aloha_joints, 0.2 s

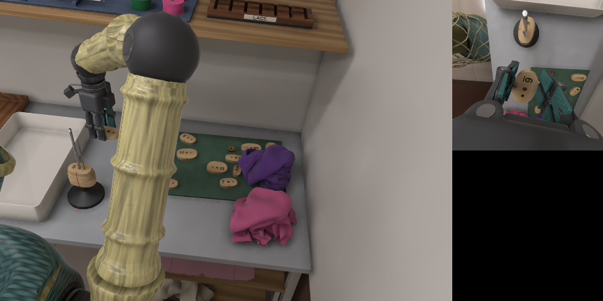R joints 155 6 36 107 -24 -58 -37, 633 27 308, 1 -1 -100, 99 -14 1, 44. Torso joints 562. Base. Camera -204 -415 1058, 74 6 -67, 15 -99 8
[2.699, 0.113, 0.632, 1.865, -0.422, -1.007, -0.643, 0.39, 0.562, 0.000, 0.000, 0.000]

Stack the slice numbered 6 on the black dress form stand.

[2.706, 0.112, 0.694, 1.852, -0.414, -1.049, -0.698, 0.32, 0.562, 0.000, 0.000, 0.000]
